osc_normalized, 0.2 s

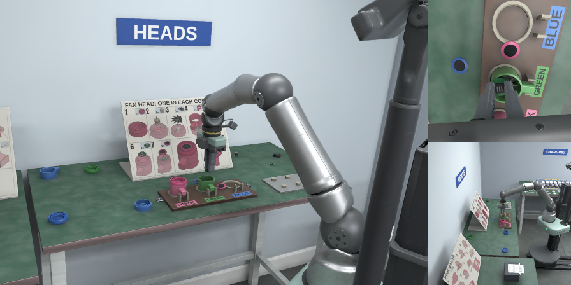R 579 -153 92, 0 0 -100, -97 25 0, 13. Base. Camera -229 933 644, 56 -76 -32, -79 -61 6

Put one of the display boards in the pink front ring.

[0.103, 0.271, 0.029, -0.002, 0.000, -0.124, 0.84, 0.000, 0.000, 0.000]
